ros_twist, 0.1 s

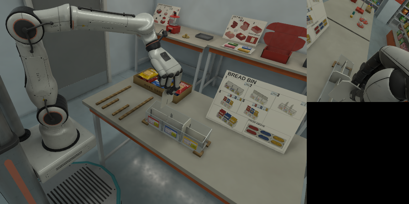R 447 -340 258, 9 -1 -100, -12 -99 0, 0, tips 21 59 176, 32 77 178, 8 77 177, -15 61 79, -31 59 72. Base. Camera -212 -718 723, 67 46 -59, 61 -79 7

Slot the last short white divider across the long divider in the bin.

twist: {linear: {x: 0.069, y: -0.009, z: -0.092}, angular: {x: -0.25, y: 0.32, z: 0.25}}
gripper: {position: 0.000}
thumb: {thumb_x: 0.000, thumb_y: 0.000, thumb_z: 0.000}
index: {index_x: 0.000, index_y: 0.000, index_z: 0.000}
middle: {middle_x: 0.000, middle_y: 0.000, middle_z: 0.000}
ring: {ring_x: 0.000, ring_y: 0.000, ring_z: 0.000}
little: {little_x: 0.000, little_y: 0.000, little_z: 0.000}
cmd_vel: {linear: {x: 0.000, y: 0.000}, angular: {z: 0.00}}
